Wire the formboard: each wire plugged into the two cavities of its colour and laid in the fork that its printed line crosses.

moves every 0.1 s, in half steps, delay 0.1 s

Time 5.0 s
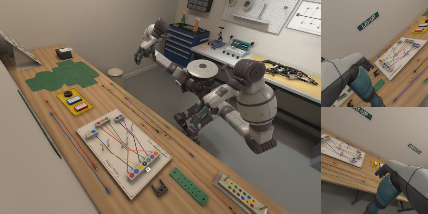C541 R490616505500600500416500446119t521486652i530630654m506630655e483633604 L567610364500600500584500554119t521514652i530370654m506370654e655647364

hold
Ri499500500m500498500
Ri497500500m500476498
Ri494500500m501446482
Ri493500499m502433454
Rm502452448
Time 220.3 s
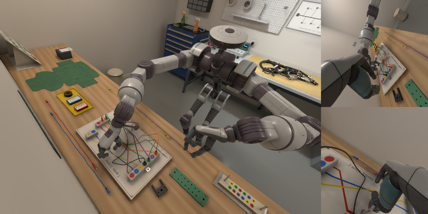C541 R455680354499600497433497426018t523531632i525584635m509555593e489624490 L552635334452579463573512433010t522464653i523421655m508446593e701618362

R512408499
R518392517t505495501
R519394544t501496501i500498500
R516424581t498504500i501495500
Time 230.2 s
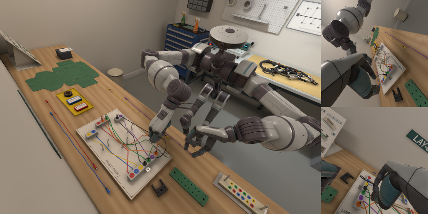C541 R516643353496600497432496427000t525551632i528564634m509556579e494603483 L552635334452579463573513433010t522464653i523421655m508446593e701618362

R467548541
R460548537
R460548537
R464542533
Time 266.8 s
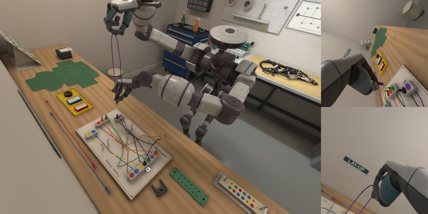C541 R458550419471591469438458433000t525557633i528572635m509556579e479577548 L451643421452580463573513432000t520455654i525435655m508446585e600611380

R502508501 L504508500
R502524501 L511520501503500504500i503517493m500500496
R504552500 L519540503505500507500
R507578499 L525562504507500508500m500499498e532546478
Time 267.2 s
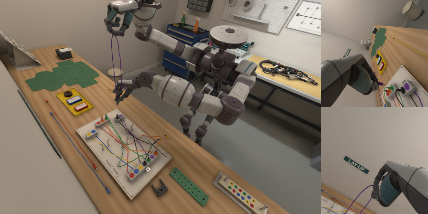C541 R458553419471591469438458434000t525557633i528572635m509556579e478580550 L453646421451579464573514433000t520455654i525435655m508446580e602614378

R509594500 L523572503506500506500e530550482
R508592502 L514572503504500505500e519552490
R507578504 L507562504e512542495
R505556503 L502544501
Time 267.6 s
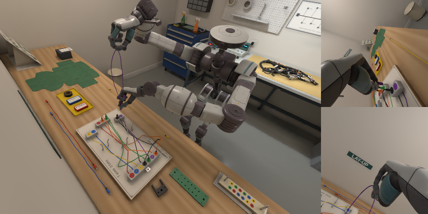C541 R460572419471591469438458434000t525557633i528572635m509556579e476589556 L457660422447578467572520433000t520454653i525434655m508445579e607624376

R504530502 L501524498
R503514499 L502510501
hold
hold
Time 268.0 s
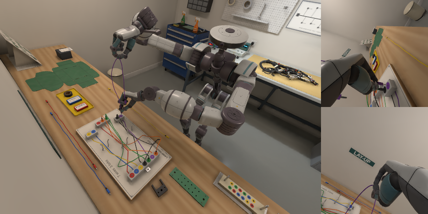C541 R461577419471591469438458434000t525557633i528572635m509556579e476591557 L457665422447578467572520433000t520454653i525434655m508445579e607626376

hold
hold
L503506499
L504512497
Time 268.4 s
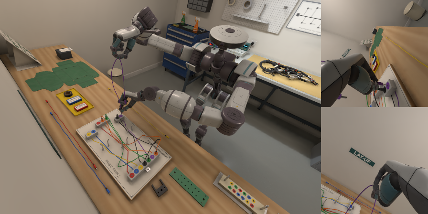C541 R461577419472591469438458433000t525557633i528572635m509556579e476591557 L457665422447578467572520433000t520454653i525434655m508445579e607626376

L502512496
R500500500 L495508497
L492504498
L492504498
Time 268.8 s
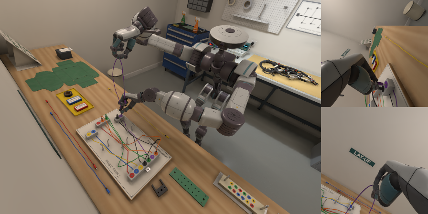C541 R461577419472591469438458433000t525557633i528572635m509556579e476591557 L457667421447578467572520433000t520454653i525434655m508445579e607628376

L494504499
L494504499
L498504499
L503504499
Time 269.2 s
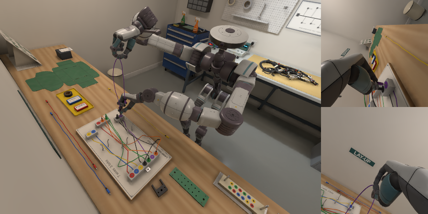C541 R461577419472591469438458433000t525557633i528572635m509556579e476591557 L455668421447578467572520433000t520454653i525434655m508445579e606628377

L504506500
hold
hold
hold
hold
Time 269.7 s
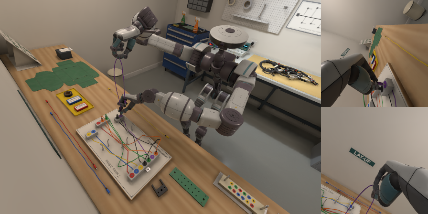C541 R461577419472591469438458433000t525557633i528572635m509556579e476591557 L456669421447578467572520433000t520454653i525434655m508445579e606629376

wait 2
L501506498502500501500
L501510498503500504500t503481494i503519493m500499500
L501514498503500504500
L501516498504500502500
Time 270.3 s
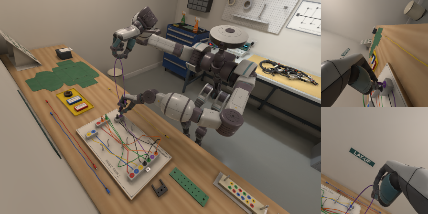C541 R461577419472591469438458433000t525557633i528572635m509556579e476591557 L456669421446578468572522434000t520454653i525434655m508445579e607631376

L501516498504500502500
L501518498503500504500
L501520498503500504500
L499522497504500502500
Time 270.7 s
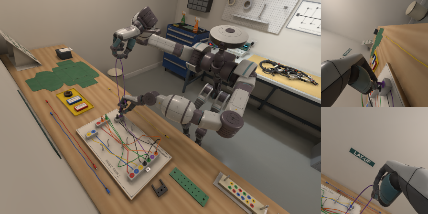C541 R461577420471591469438458433000t525557633i528572635m509556579e476591557 L456671421444577469571525434000t518453653i525433656m508444579e609634376

L499520497
hold
hold
L499516497
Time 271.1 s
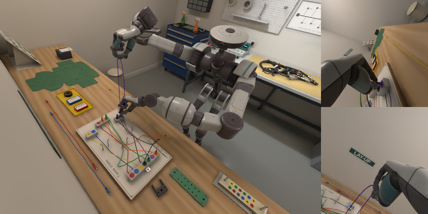C541 R461577419472591469438458433000t525556633i528572635m509556579e476591557 L457672421443577470571527434000t517452653i525433656m508444579e609635376

L497520496
L497520496
hold
hold
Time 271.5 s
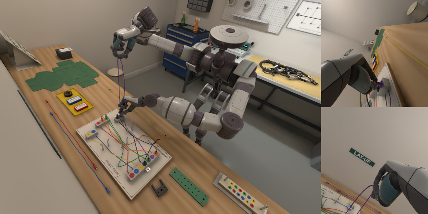C541 R461577420471591469438458433000t525556633i528572635m509556579e476591557 L456672421443577470571527434000t516452653i525433656m508444579e609635376

L499514497t506485495i503518493m500500501
L501508498t506496498i501506497m500501506
L500502500t505507500i499493499m500502510
L500496500t505511501i498485501m500500508
L502490501t504512501i499488499m500500508
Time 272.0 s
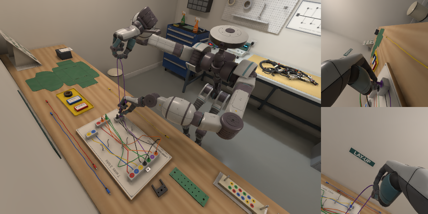C541 R461577419472591469438458433000t525556633i528572635m509556579e476591557 L457672421444577470571526435000t519455652i524429655m508446587e609635376

L504484502i499493500m500500503e502484496
R506504494 L509480509t500502500i500500499m500500503
R508510484 L517472518m500500502
R515520467 L536450530
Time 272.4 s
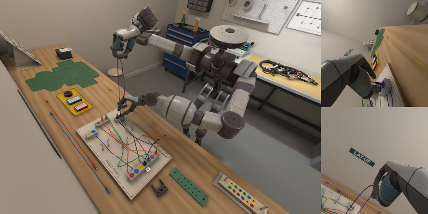C541 R461578419472591469438458433000t525556633i528572635m509556579e476591556 L458669422444577470571526435011t522464653i523420655m508446592e610632375

R522526455 L554426531498500499500
R529532445 L567412502495500497500
R533534443e500498453 L574410463492500494500e557420465
R528532447 L576412434491500491500
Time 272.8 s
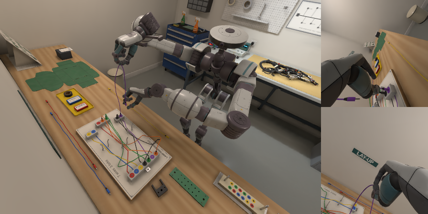C541 R466583409472591469438458433000t525557633i528572635m509556579e476591547 L469654424445577468571524434010t522463653i523420655m508446593e619623369

R524524456 L574418426490500490500
R513516471 L564430432491500491500
R507510483 L551440443493500492500
L534460462494500494500e534464491
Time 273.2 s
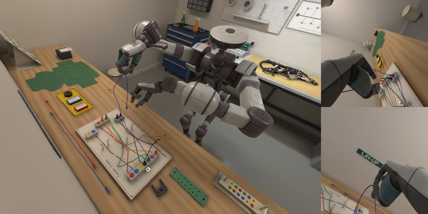C541 R470588401471591469438458433000t525557633i528572635m509556579e476591541 L484638410449577463572516433010t521463653i523420655m508446593e632610364

R501502498 L520476475e523472494
L508490489499498497500e510484498
L503496495e500498500
Le500498500
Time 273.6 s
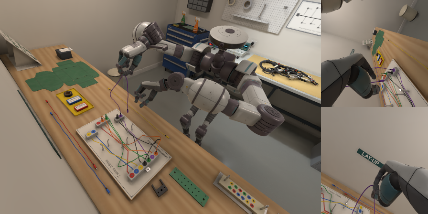C541 R470588400472591469438458433000t525556633i528572635m509556579e476591541 L488633406450578461573513433010t521463653i523420655m508446593e635606363

hold
hold
hold
hold
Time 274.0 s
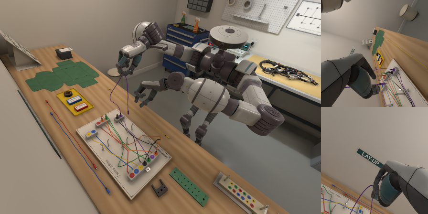C541 R470588400472591469438458433000t525557633i528572635m509556579e476592541 L488633406451578461573513433010t521463653i523420655m508446593e635606363

hold
hold
hold
hold
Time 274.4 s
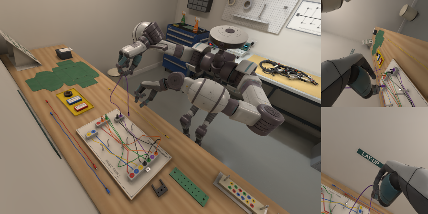C541 R470588400472591469438458433000t525557633i528572635m509556579e476592541 L488633406451578461573513433010t521463653i523420655m508446593e635607363

hold
hold
hold
hold
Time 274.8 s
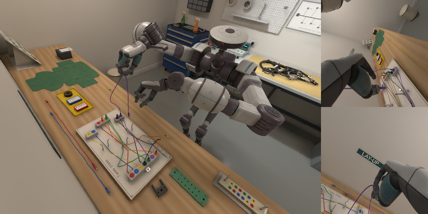C541 R470588400472591469438458433000t525557633i528572635m509556579e476592541 L488633406451578461573513433010t521463653i523420655m508446593e635607363

hold
hold
hold
hold
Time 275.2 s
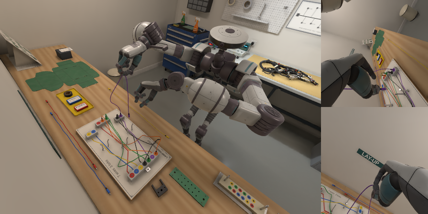C541 R470588400472591469438458433000t525557633i528572635m509556579e476592541 L488633406451578461573513433010t521463653i523420655m508446593e635607363

hold
hold
hold
hold
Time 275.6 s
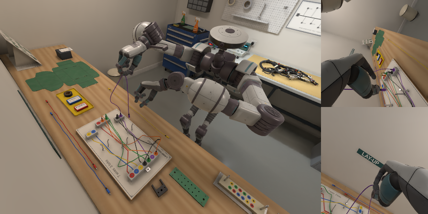C541 R470588400472591469438458433000t525557633i528572635m509556579e476592541 L488633406451578461573513433010t521463653i523420655m508446593e635607363

hold
hold
hold
hold
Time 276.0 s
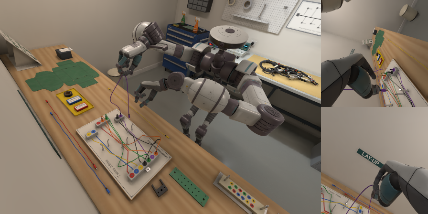C541 R470588400472591469438458433000t525557633i528572635m509556579e476592541 L488633406451578461573513433010t521463653i523420655m508446593e635607363

L493512496
L483526489
L466548475
L454558462
L455554460
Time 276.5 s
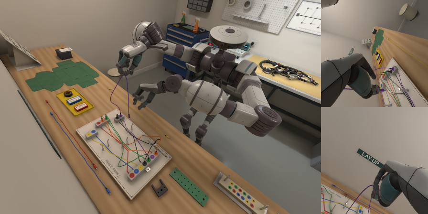C541 R470588401471591469438458433000t525557633i528572635m509556579e476592541 L483640402451578461573512433010t521463653i523420655m508446593e631612364

L463532467e478516507
L476514476e488502505
L486502484
L491498491
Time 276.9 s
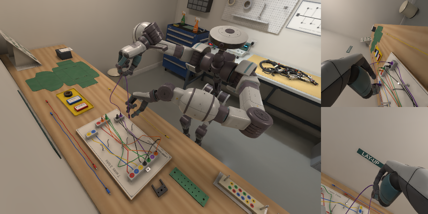C541 R470588400472591469438458433000t525557633i528572635m509556579e476591541 L476646396451578461573512433010t521463653i523420655m508446593e628613365

L495504493t500499500i500502500
L495500493t500495500i501505500
L496500495
Lt500496500i501504500
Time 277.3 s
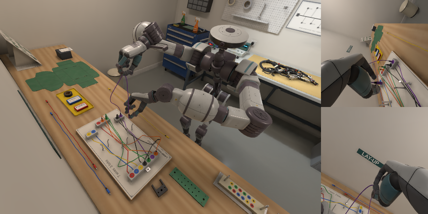C541 R470589400472591469438458433000t525557633i528572635m509556579e476591541 L475646394451578461573512433006t522461653i524423655m508446593e627614366

Li500502499m500500499
Lt500495498i500506498m500500497
Lt500498500i500502500m500500499
L499500497t500497500i500501501m500500501
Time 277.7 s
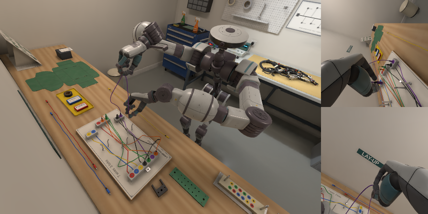C541 R470588401472591469438458433000t525557633i528572635m509556579e476591541 L475646394451578461573512433000t522456652i524429654m509446591e627614366

Li500501501
Lt499497500i500503500
Lt500497500i501504500
Lt500499500i500501500
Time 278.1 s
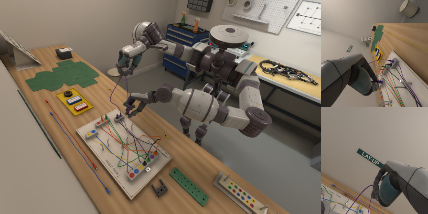C541 R470588400472591469438458433000t525557633i528572635m509556579e476591541 L474646394451578461573512433000t521455653i524430655m508446593e627614366

Lt501495499i501505499m500500499
Lt501490497i502511496m500501496
Lt501486496i502514495
Lm500500496
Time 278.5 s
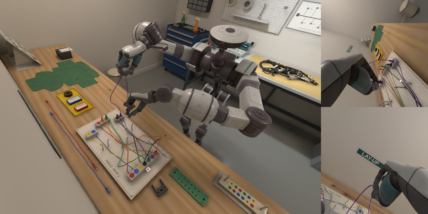C541 R470588400472591469438458433000t525557633i528572635m509556579e476591541 L474646394451578461573512433000t521453653i525432655m508446591e627614366

Li502513495m500500496
Lt502487495m500500496
Lt502486495i502514495m500500496
Lm500500496
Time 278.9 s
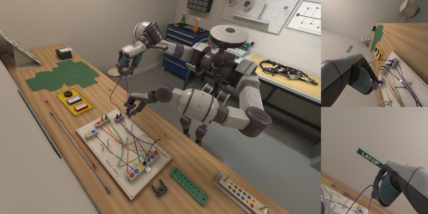C541 R470588400472591469438458433000t525557633i528572635m509556579e476591541 L475646394451578461573512433000t521453653i525432654m509446586e627614366

hold
Lt502491497i502509497m500500501
Lt501500499i500499499m500499505
Lt501507500i499492500m500500505
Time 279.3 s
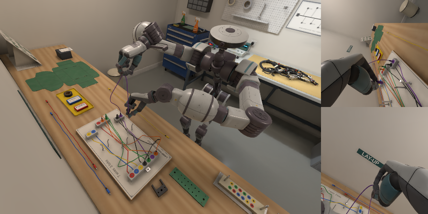C541 R470588400472591469438458433000t525557633i528572635m509556579e476591541 L475646394451578461573512433000t521453653i525432655m509446584e627614366

Lt501507500i499491500m500499508
Lt501507501i499492501m500500506
Lt500503501i499497501m500500503
Lm500500501
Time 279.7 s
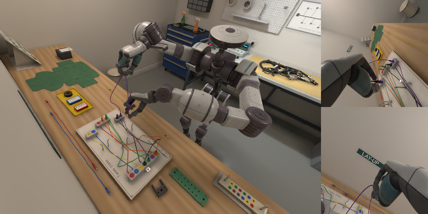C541 R470588400472591469438458433000t525557633i528572635m509556579e476591541 L475646394451578461573512433006t522461653i524423655m509446592e627614366

Lt500499500i500501500
L500500500501502498500
L500500500504502497500t500497500i501503500
L500500500504500497500t500497499i501503499
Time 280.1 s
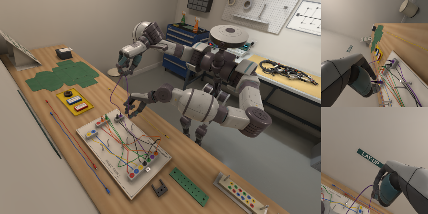C541 R470588400472591469438458433000t525557633i528572635m509556579e476591541 L475646394451578462573512432006t522460653i524423655m509446592e627614366

L500502500504500497500t500493498i501508498m500500498
L500500500501500498500t499500500i500501500m500500501
Lt500496499i500504499m500500499
Lt501492498i501508498m500500496
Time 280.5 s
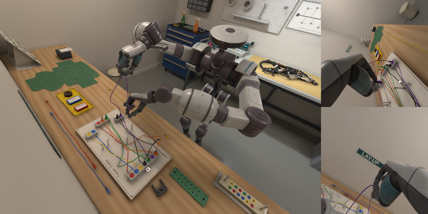C541 R470588400472591469438458433000t525557633i528572635m509556579e476591541 L475646394452580463573512433000t521456652i524428654m509446592e626614366

Lt501490497i501509497
Lt501490497i502510497m500500496
Lt501489496i502511496m500500496
Lm500500496
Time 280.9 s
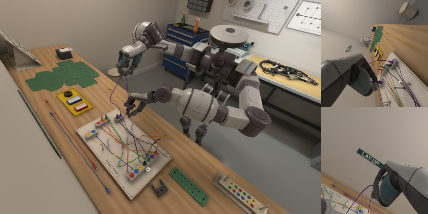C541 R470588400472591469438458433000t525557633i528572635m509556579e476591541 L475646394452580463573512433000t522454652i525432654m509445587e626614366

Lm500500496
Lt501489497m500500496
Lm500500496
L501500498m500500496
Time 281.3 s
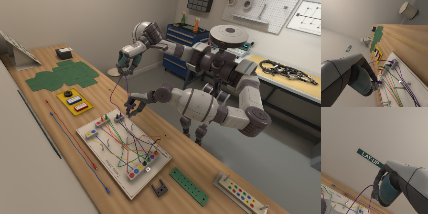C541 R470588400472591469438458433000t525557633i528572635m509556579e476591541 L475646394452580463573512433000t521453652i525432654m509445582e626614366

R506506492501500498500 L510498490
R515514481504500497500 L522496476
R528526460507500495500 L542490450
R539536444511502492500 L561484428501500503500e569502478
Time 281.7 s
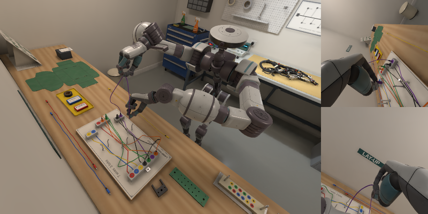C541 R472590398473592470438460433000t525557633i528572635m509556579e476591536 L477645391452580463573512433000t521453652i525432654m509445579e631614364

R548544431513502489500 L576480409e586502475
R554548424514500487500 L584482402503500504500e594506477
R554548424514500487500 L585480400e594508482
R553550426514500487500 L584480402e589510486
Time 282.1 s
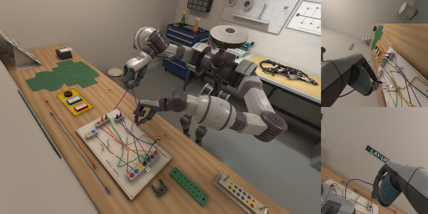C541 R482600384481596479435472430000t525556633i528572635m509556579e480591519 L493642372450579463573515433000t521453652i525432654m509445579e650615359

R553548426513500489500 L586482403502500501500e587510490
R549548429513500489500 L588486407e581510493
R537534447509500491500 L587492413500500500500e579510497
R523520469505500496500 L578500426e568514500
